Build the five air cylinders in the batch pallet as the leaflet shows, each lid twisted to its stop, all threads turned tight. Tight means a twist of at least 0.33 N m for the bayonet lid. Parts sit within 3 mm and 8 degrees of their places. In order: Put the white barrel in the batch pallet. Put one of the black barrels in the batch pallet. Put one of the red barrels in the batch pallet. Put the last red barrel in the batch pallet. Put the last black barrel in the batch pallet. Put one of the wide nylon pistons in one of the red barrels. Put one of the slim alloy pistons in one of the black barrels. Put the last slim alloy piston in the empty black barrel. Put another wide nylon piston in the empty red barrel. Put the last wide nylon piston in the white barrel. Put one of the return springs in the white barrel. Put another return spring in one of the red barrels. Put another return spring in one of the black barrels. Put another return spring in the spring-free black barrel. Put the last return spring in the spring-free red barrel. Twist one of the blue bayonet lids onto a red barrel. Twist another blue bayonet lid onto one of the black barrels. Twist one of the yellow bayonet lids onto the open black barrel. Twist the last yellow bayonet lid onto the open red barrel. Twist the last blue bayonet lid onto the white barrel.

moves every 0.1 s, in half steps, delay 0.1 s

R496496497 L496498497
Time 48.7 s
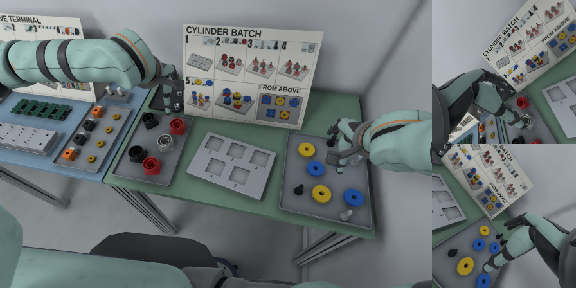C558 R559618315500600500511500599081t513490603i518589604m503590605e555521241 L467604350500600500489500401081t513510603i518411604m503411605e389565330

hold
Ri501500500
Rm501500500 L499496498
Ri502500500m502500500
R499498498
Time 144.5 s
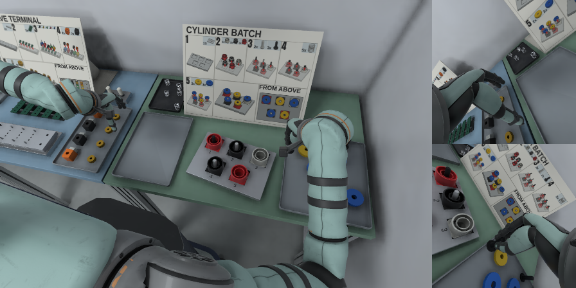C558 R540643336501600500489500599003t511530604i521543606m506548605e538635249 L415637364501600500494500400076t513506604i517417605m503417605e342577355

R402498464499464501500e494508487
R403500466500464503500e494508490
R411500469498470504500e492508494
R424502471500478503500e489508497
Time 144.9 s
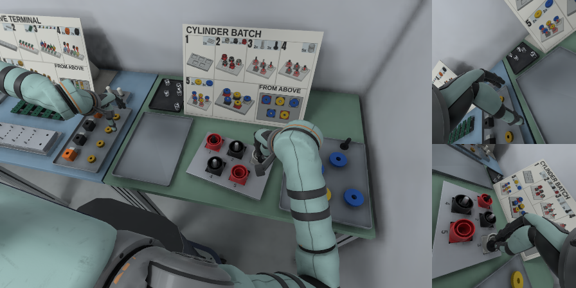C558 R519643328501600501463500593003t512530604i520543606m506548605e537636246 L415637364501600500494500400076t513506604i517417605m503417605e342577355

R443506478499486501500e489510497
R461508486499492501500
R481510493
R495512497
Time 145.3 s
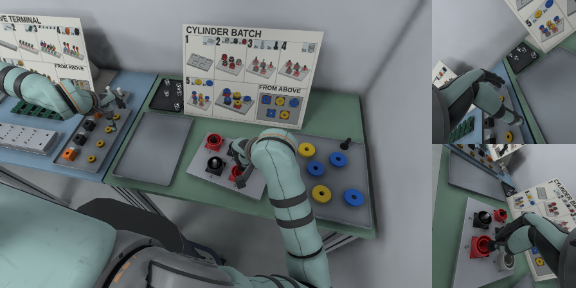C558 R506645324501600500452500588003t512530604i520543606m506548605e534639244 L415636364501600500494500400076t513506604i517417605m503417605e342577355

R499506499
hold
hold
Rt503510497m499494497
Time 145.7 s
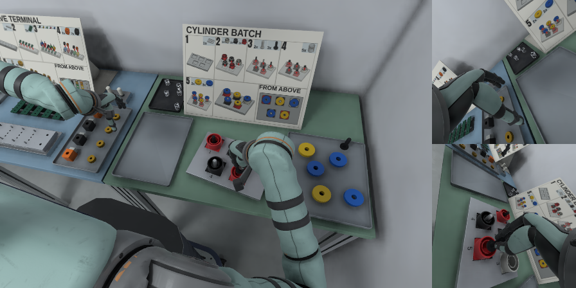C558 R506646324500600500452500588003t512530604i520543606m506548605e533640244 L415636364501600500494500400076t513506604i517417605m503417605e342577355

hold
hold
R497500497
R496502496
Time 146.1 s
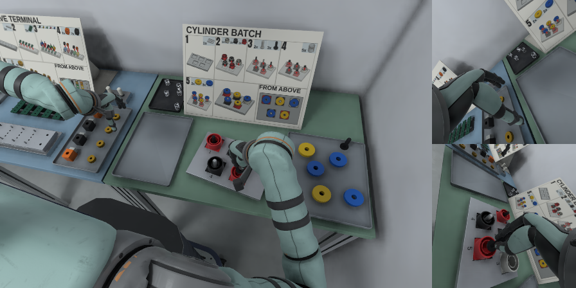C558 R506646324500600500452500588003t512530604i520543606m505548605e533640244 L415636364501600500494500400076t513506604i517417605m503417605e342577355

R497504497500502500500
R497506497
R497506497
R499506499
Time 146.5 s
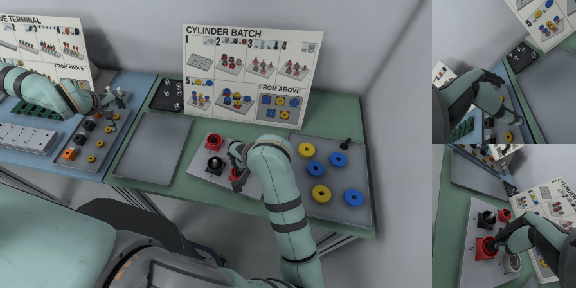C558 R505648323500600500453500588003t512530604i520544606m505548605e532641242 L415636364501600500494500400076t513506604i517417605m503417605e342577355

R499508499
R499508499
R499506499
R499506499
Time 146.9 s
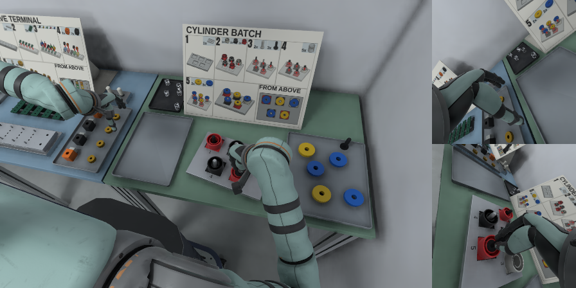C558 R505650323500600500453500588003t512530604i520544606m505548605e531642242 L415636364501600500494500400076t513506604i517417605m503417605e342577355

R499508499
R499508499
R499508499e486510499
R499506499
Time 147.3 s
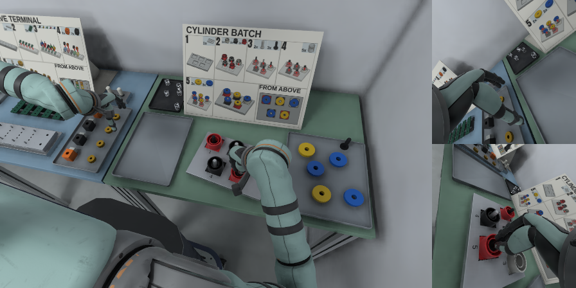C558 R505653323500600500453500588003t512530604i520544606m505548605e528643241 L415636364501600500494500400076t513506604i517417605m503417605e342577355

R499506499
R499508499
R500506497
hold
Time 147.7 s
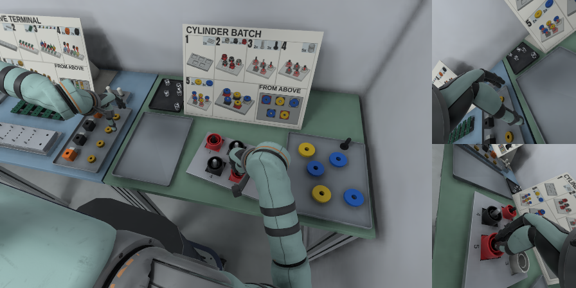C558 R505655323500600500453500588003t512530604i520544606m505548605e527644240 L415637364501600500494500400076t513506604i517417605m503417605e342577355

hold
hold
R499496499t501505499i499498499m500497499
Rt499500500i500499500m500499500
Rt500499500i500501500m500501500
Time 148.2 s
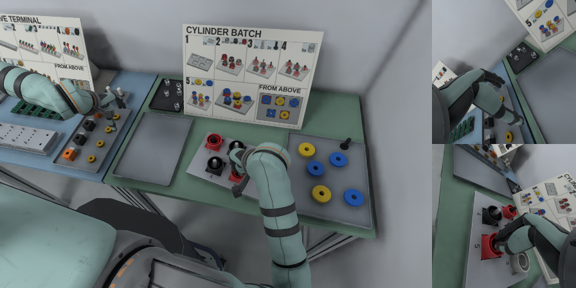C558 R505655323500600500453500588005t512529605i521544606m505548605e527644240 L415637364501600500494500400076t513506604i517417605m503417605e342577355

Rt500499500i500501500m500502500
Rt501498500i500504500m500503500
R499492499t501498500i500503500m500503500
R499474499t501492500i500512499m500509500
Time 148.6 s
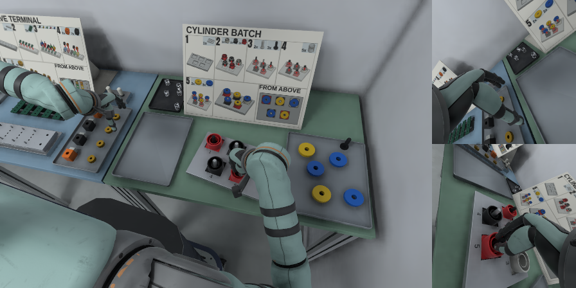C558 R505655323500600500453500588009t512527605i521546606m505551605e527644240 L415636364501600500494500400076t513506604i517417605m503417605e342577355

R503456500t500489500i500515500m500512500
R522456504500502500500t500492500i499513500m500509501
R543464510500508500500m500504500e526478514
R570472518500516500500e521482511
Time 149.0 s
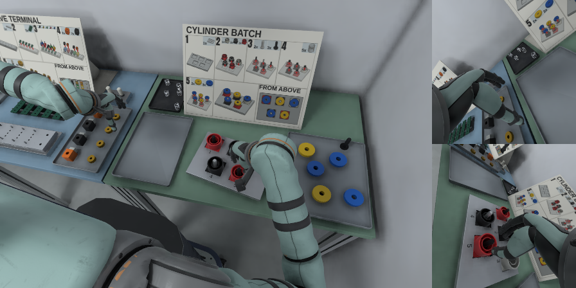C558 R509647324500600500454500589031t512518605i520561606m505561605e533640243 L415637364501600500494500400076t513506604i517417605m503417605e342577355

R592482522500522500500e519484510
R600488526500526500500e516486509
R603490526501530499500e515486514
R603492526501532499500e510488518
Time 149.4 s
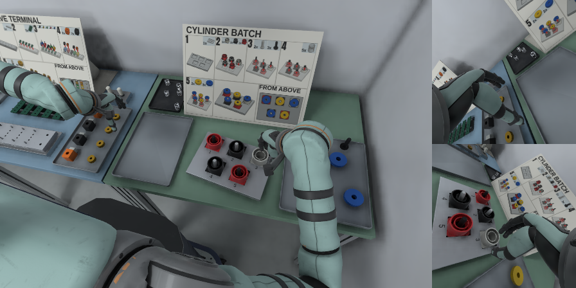C558 R529644330499600500470500595032t512517605i520562606m505561605e537636245 L415636364501600500494500400076t513506604i517417605m503417605e342577355

R602496527501532499500e510490523
R602496527500534497500e508488527
R603498526500534497500e509488532
R600500526500532497500e508486536
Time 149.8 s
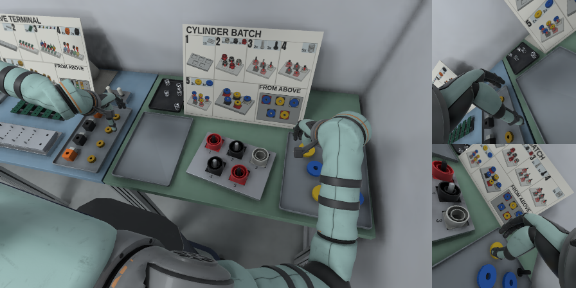C558 R552643336499600500495500600032t512517605i520562606m505561605e540633250 L415636364501600500494500400076t513506604i517417605m503417605e342577355

R600502526500532497500e508484539
R602502527500532497500e509480543
R600506526502530496500
R589510522502524496500
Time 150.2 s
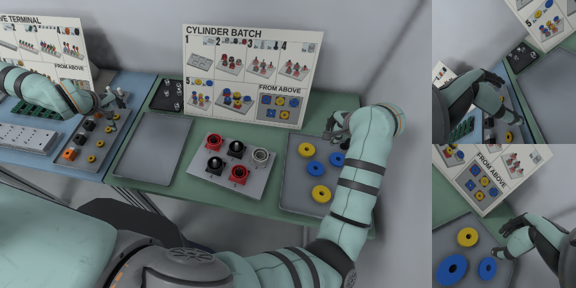C558 R575644343498600500518501598032t512517605i520562606m505561605e542629258 L415637364501600500494500400076t513506604i517417605m503417605e342577355

R575512519500518497500
R552516513500512497500
R529518506
R513518502
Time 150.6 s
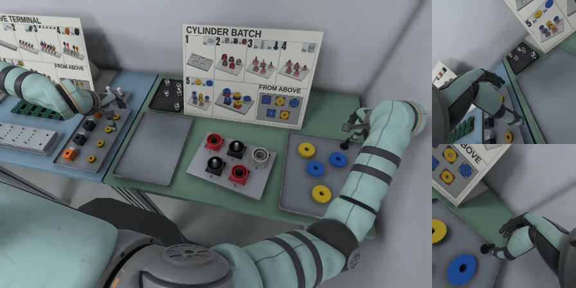C558 R590649347499600500530500596032t512517605i520562606m505561605e544623267 L415636364501600500494500400076t513506604i517417605m503417605e342577355

R501514499500502497500
R496506498
R497500500
hold
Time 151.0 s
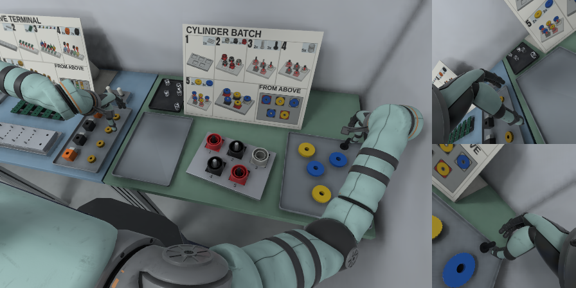C558 R591651347500600500530500595032t512517605i520562606m505561605e544624267 L415636364501600500494500400076t513506604i517417605m503417605e342577355

hold
hold
R497506497t500506500i500493499m500495500
R497518497
R499522499t500506500i500494500
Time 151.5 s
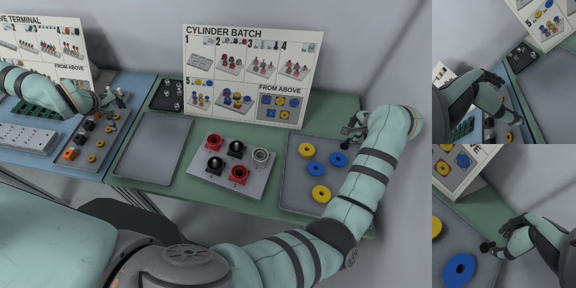C558 R591652347500600500530500595030t512518605i520561606m505561605e543624267 L415636364501600500494500400076t513506604i517417605m503417605e342577355

R499524499t500505500i500495500m500495500
R499516499t500504500i500496500
R499508499t500505500i500495500m500495500
Rt500505500i500495500m500495500
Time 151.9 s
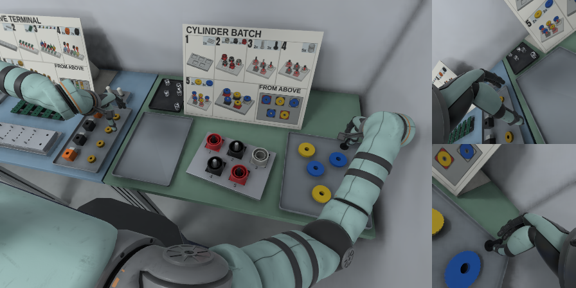C558 R591657347500600500530500595016t512525605i520553605m505554605e542626267 L415636364501600500494500400076t513506604i517417605m503417605e342577355

R497498497t500505500i500495500m500495500
Rt500505500i500494500m500495500
Rt500501500i500499500m500495500
Rm500495500
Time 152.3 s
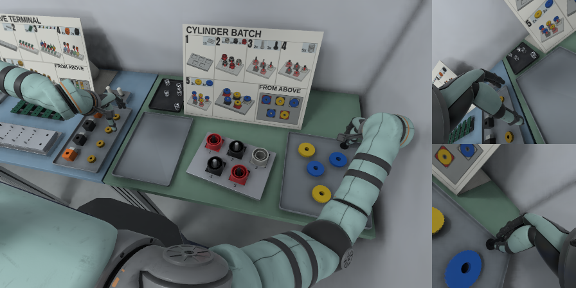C558 R591658347500600500530500595007t512529605i520549606m505549605e542626267 L415636364501600500494500400076t513506604i517417605m503417605e342577355

Rt501506498i499496499m500499499
R496494498t501511496i499494498m500499498
R490474498500498500500m500499498
R480454496t501510497m500497498
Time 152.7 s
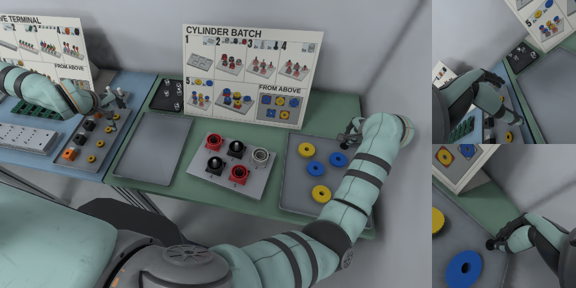C558 R591658347500600500530500595005t512530605i520548606m505548605e542626267 L415636364501600500494500400076t513506604i517417605m503417605e342577355

R452444492t501508498
R423446488500498500500t502509497i499494498m499495498
R406456487500496500500t502511497i499493498e484526476
R399470486t502512496e480528480
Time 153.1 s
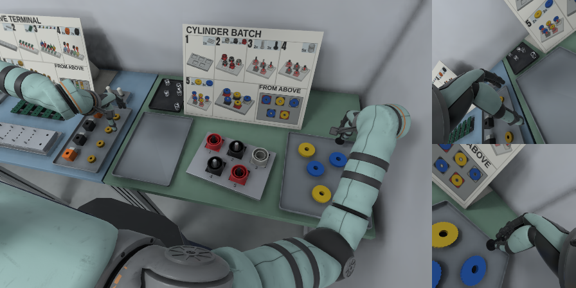C558 R581648345500600500529500596004t512531604i520548606m505548605e542628262 L415636364501600500494500400076t513506604i517417605m503417605e342577355

R396480485500496503500m500495498e481526479
R396486485e481524482
R396488485499496501500i498493497e481522488
R395492484499496501500e481522490
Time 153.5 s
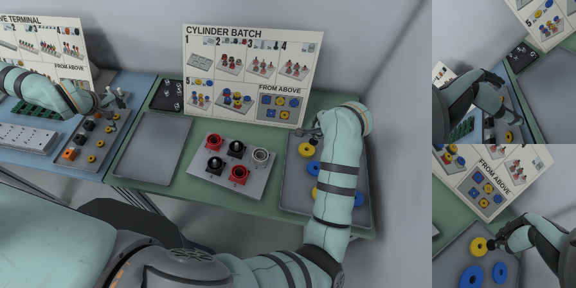C558 R559643342501600501527499596003t512532604i521547606m505548605e538634257 L415637364501600500494500400076t513506604i517417605m503417605e342577355

R395496484500496503500e479522495
R397498487500496503500e477520499
R409500488e477516501
R423502488499498501500e479514503
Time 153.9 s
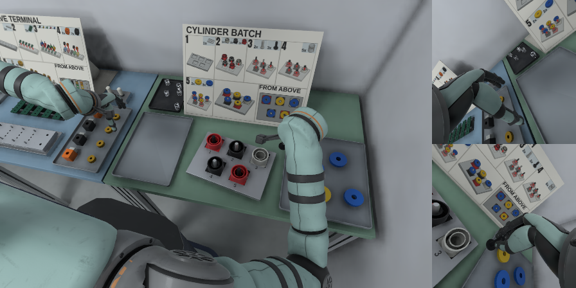C558 R536642339501600501525499597003t512532604i521547605m505548605e533639255 L415636364501600500494500400076t513506604i517417605m503417605e342577355

R445506493e484512503
R465510494e487512501
R483512496
R495510497
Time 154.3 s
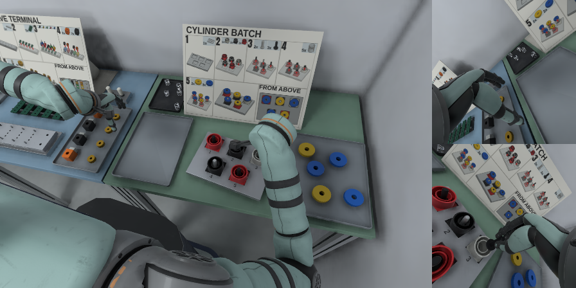C558 R523645337500600500524500597003t512532604i521547605m505548605e529642255 L415637364501600500494500400076t513506604i517417605m503417605e342577355

R499506499
R499500499
hold
hold
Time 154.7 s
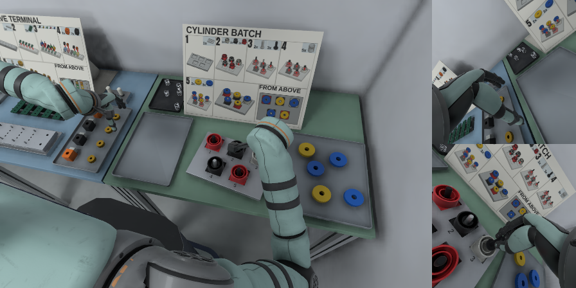C558 R523646337500600500524500597003t512532604i521547605m505548605e528643254 L415636364501600500494500400076t513506604i517417605m503417605e342577355

hold
R499498499
R499500499500498500500
R499504499
R499506499
R497508497
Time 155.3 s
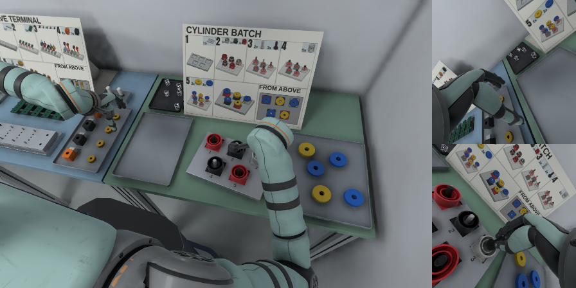C558 R523647337500600500523500597003t512532604i521547605m505548605e528643253 L415637364501600500494500400076t513506604i517417605m503417605e342577355

R500508497
R500508497
R499508499
R499506499
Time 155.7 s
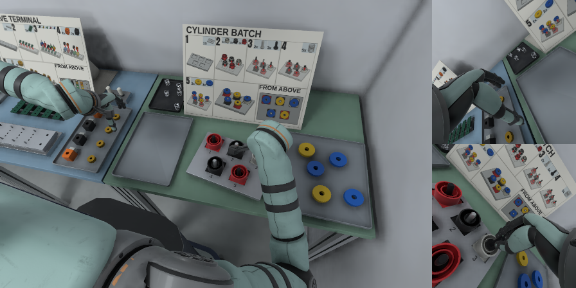C558 R523650337500600500523500597003t512532604i521547605m505548605e527644252 L415636364501600500494500400076t513506604i517417605m503417605e342577355

R499506499
R499508499
R499508499
R500506497
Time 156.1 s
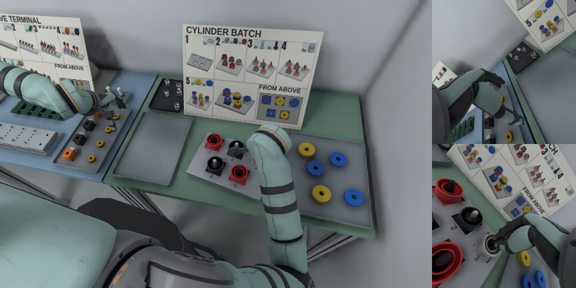C558 R523652337500600500523500597003t512532604i521547605m505548605e527644251 L415637364501600500494500400076t513506604i517417605m503417605e342577355

R500506497
R499508499
R499508499
R499504499t503510497i497492497m500494497
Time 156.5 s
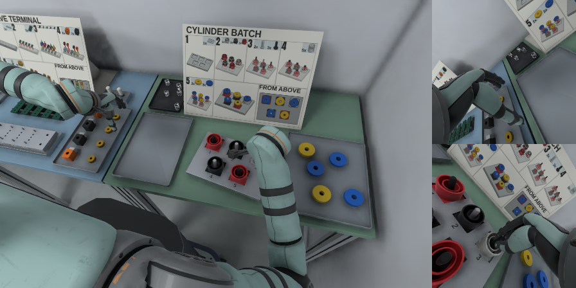C558 R523654337500600500523500597003t512532604i521547605m505548605e526645250 L415636364501600500494500400076t513506604i517417605m503417605e342577355

R499500499
hold
hold
hold
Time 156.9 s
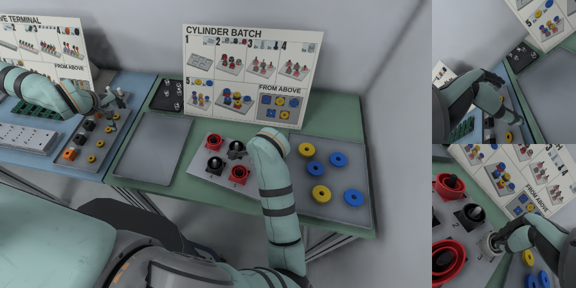C558 R523655337500600500523500597004t513531605i520547606m505547605e526645250 L415636364501600500494500400076t513506604i517417605m503417605e342577355

Li501499500m500499500
Lt500502500i501497500m501498501
Lt500504499i502495499m501496500
Rt501512496i498492497m500495498 Lt500504499i502496499m502495500
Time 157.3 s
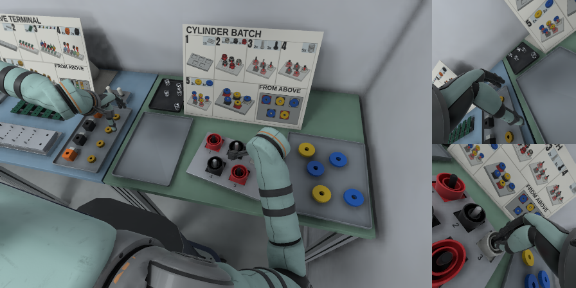C558 R523655337500600500523500597004t513531605i520547606m505547605e526645250 L415637364501600500494500400081t513507604i519413605m504415605e342577355

Lt500503499m501496500
Lm501497500
hold
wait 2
Rt501506498i499496498m500497498 L509502519t500490501i500505500m500505500
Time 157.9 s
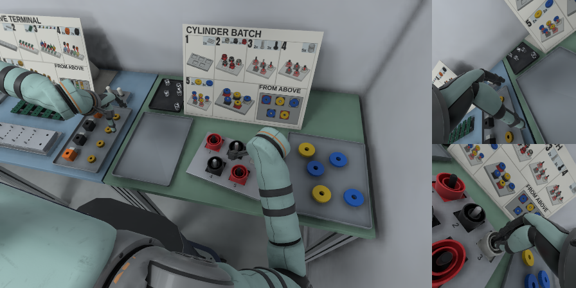C558 R523655337500600500523500597004t513531605i520547606m506547605e526645250 L415637364501600500494500400081t513510603i520413605m505410605e342577355

R499496499t500501500i500499500m500499500 L520506544t500484501i500510500m500511500
Rt500499500i500501500m500501500 L532510566t500484501i500510500m500512500
Rt500498500i500502500m500502500 L539514583t500487500m500512500
Rt500498500i499502500m500503500 L542516589501504501500t500493500i500507499m500512500
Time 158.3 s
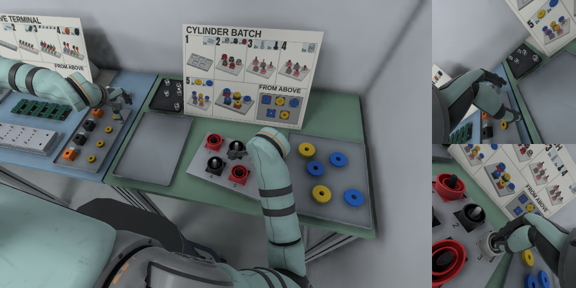C558 R523655337500600500523500597006t513530605i521548606m506548605e526645250 L419638373500600500494500400063t513497604i520423606m505420605e345579357

R500492497t500498500i500503500m500503500 L541516589501508501500t500494500i500510500m500512500
R502474496t500493500i500508500m500508500 L541516589501512499500t500498500i500503500m500501500
R504452496501502499500t500489500i500512500m500512500 L540518587503514497500t500493500m500500499
R522436491501506499500m500510500 L540522587503514497500t500499500i500502500m500503500
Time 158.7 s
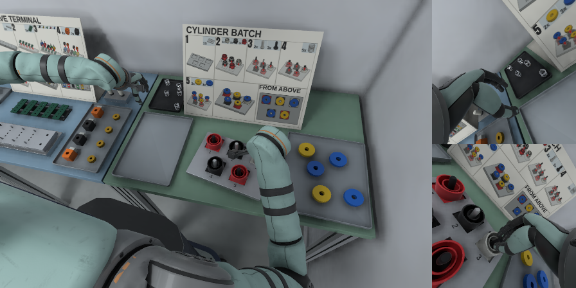C558 R523653337500600500523500597013t513526605i520552606m506552605e527644251 L429643393499600499489499401045t513489604i520431606m505432605e353584359

R543428488500510500500e531474520 L539526586503514497500t500498500i500504500
R566440484499514501500e533472510 L533528573501512499500m500505500
R581456479500516500500e533472495 L525530555501508499500t500499500i500501500m500501500
R589470477500516500500e529478485 L516528534504504499500t500493499i500503499m500502499
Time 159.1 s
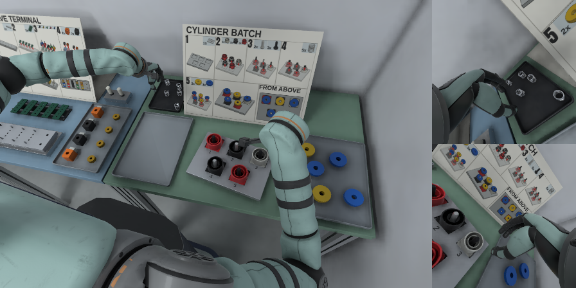C558 R535638335500600500531500595032t513517605i520562606m506562605e535637253 L438650414499600498478498402039t513486604i520433606m505435605e367591361

R592482477500516500500e522482483 L508526515504502499500t500499500i500501500m500501500
R592488477501516499500e516486485 L501522504t500495500i500504500m500504500
R586494477500514497500e512490487 L499514501t500503500i500501500m500500501
R576498480499512499500e509492492 L499506499
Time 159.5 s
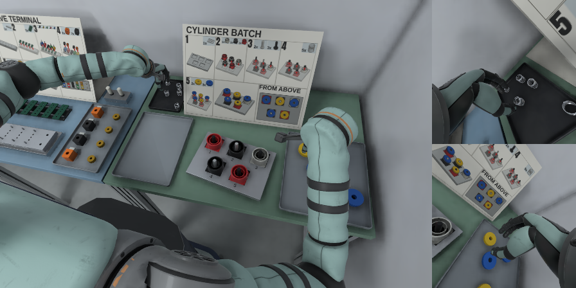C558 R555635330499600501542500591032t513517605i520562606m506562605e539634249 L440656417499600500477500403033t513482604i520436605m505438605e370595360

R562502485500510500500 L499500499t500503500m500498500
R542506490
R523508493500502497500
R509510495
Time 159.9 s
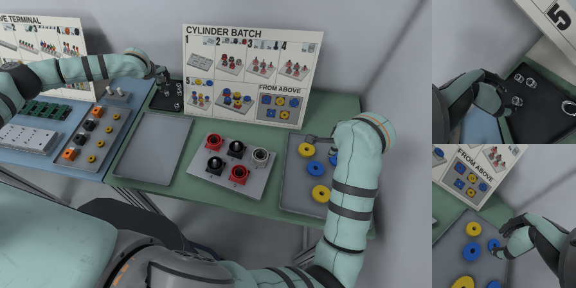C558 R567636327499600500547500588032t513517605i520562606m506562605e540633248 L440656417499600500477500403036t513485604i520436605m505436605e370595360

R500510497
R497506500
R497500500
hold
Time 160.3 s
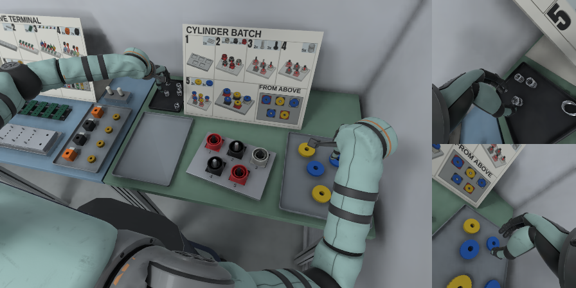C558 R569639327500600500548500588032t513517605i520562606m506562605e539634247 L440656417499600500477500403037t513485604i520436605m505436605e370595360

hold
L495506497500502500500t500494500i500505500m500506500
L493516495t500489500i500511500m500511500
L495520497t500489500i500511500m500512500
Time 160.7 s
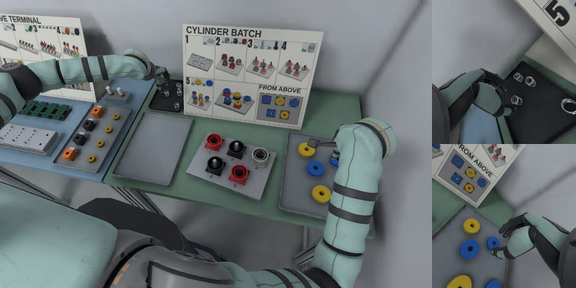C558 R569639327500600500548500588032t513517605i520562606m506562605e539634247 L439658417499600500476500403031t513482604i520439605m505439605e369595360

L496520498t500498500i500501500m500501500
L499516499t500496499i500501499m500502499
L500508497t500498500i500503500m500503500
Li500504500m500504500
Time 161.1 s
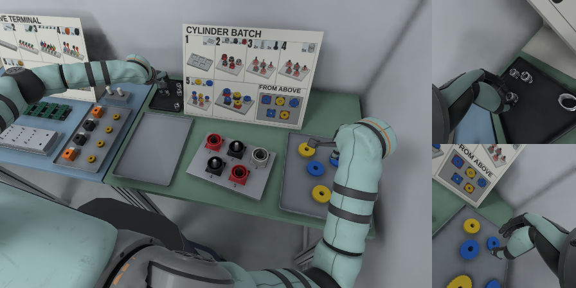C558 R569639327500600500548500588032t513517605i520562606m506562605e539634247 L439662417499600500476500403016t513474604i520446605m505446605e370598360

Lt500498500
Li500499500
L497498500t500496499i500500499m500501499
hold
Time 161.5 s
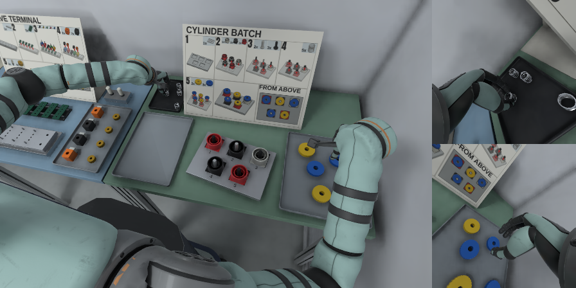C558 R569639327500600500548500588032t513517605i520562606m506562605e539634247 L439663417499600500476500403014t513474604i520447605m505448605e370598360

Li500502499m500502499
L499492496
L499472487
L502452472499504499500t500497499i499502500
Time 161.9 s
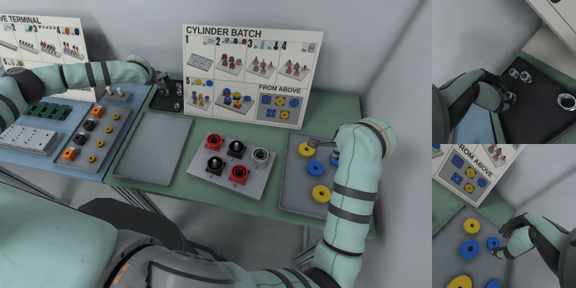C558 R569639327500600500548500588032t513517605i520562606m506562605e539634247 L439660416499600500476500403013t513473604i520447604m505449605e369597360

L509446444499508499500t501496499
L519446419500510500500e480470504
R497496497 L528454405500514500500i500503500e490472504
L534466400499516501500
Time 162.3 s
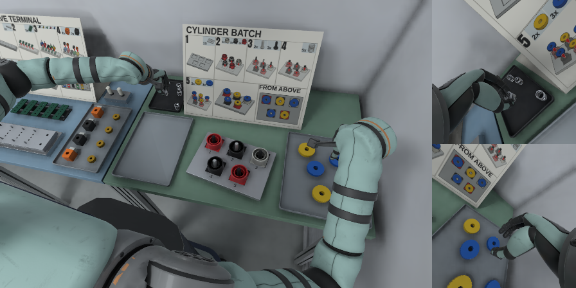C558 R569639327500600500548500588032t513517605i520562606m506562605e539634247 L444650400500600501468501405013t513473604i520447605m505449605e364591361

L543474401499516501500
L550480402497518500500
L557482404497518500500
L561484409499516501500
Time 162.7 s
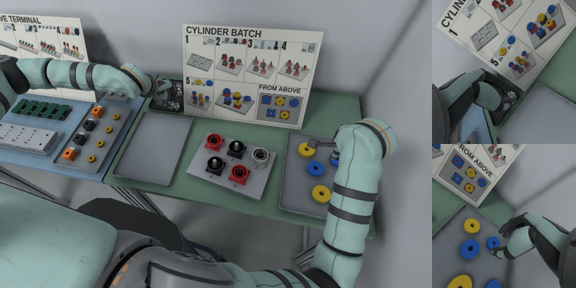C558 R569639327500600500548500588032t513517605i520562606m506562605e539634247 L453646382500600500458500409012t513473604i520447605m505449605e367590361

L565488413500516500500t500497499m500501500
L570490416499518499500t500496499
L576490419499516499500t500497499
L579492427500514500500t500496499m500502500e586498485
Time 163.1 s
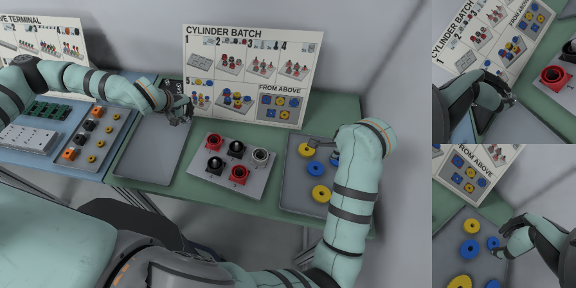C558 R569639327500600500548500588032t513517605i520562606m506562605e539634247 L471643361500600500446500416012t513473604i520447605m505449605e386591360

L583494434500514500500e591498478
L586496437499512499500e590502471
L590496442i499503499m500502499
L594496449
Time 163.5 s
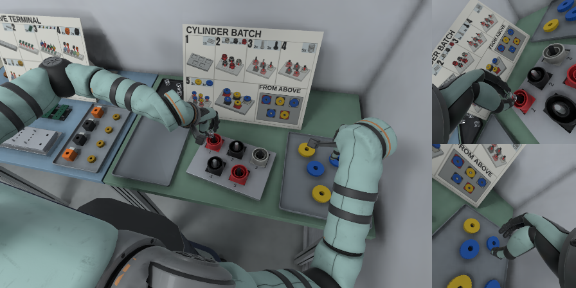C558 R569639327500600500548500588032t513517605i520562606m506562605e539634247 L488643349499600500439499420012t513473604i520447605m505449605e401590356

L596498455
L596500460
L591500470e582484433
L579500481e576468432
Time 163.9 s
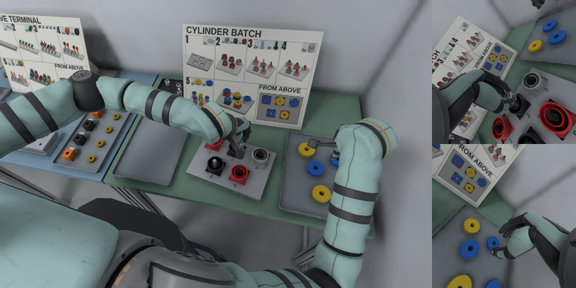C558 R569639327500600500548500588032t513517605i520562606m506562605e539634247 L513644338499600499439499420012t513473604i520448605m505449605e426590340

L554500489e554476447
L523498496e524490473
L504496502
L497496503501502499500
